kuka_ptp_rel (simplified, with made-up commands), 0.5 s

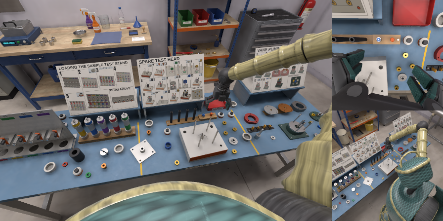R joints 125 54 17 101 -73 -46 49, 677 -513 181, 0 -1 -100, -38 -92 1, 112. Torso joints 838. Head -16 48. Camera 126 -23 885, 64 -19 -74, -28 -96 0

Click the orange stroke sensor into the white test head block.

PTP_REL {A1 -7.84, A2 -1.77, A3 3.80, A4 -8.19, A5 3.52, A6 1.48, A7 -5.00}
GRIP(74.0)
